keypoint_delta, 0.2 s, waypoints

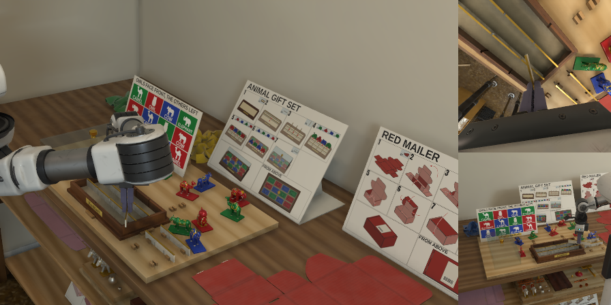R -213 822 1321, 0 100 -2, 100 0 8, 2. Base. Camera 913, 2 44 90, 100 -5 0

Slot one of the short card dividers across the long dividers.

R449501602502500509489499488 B500500500
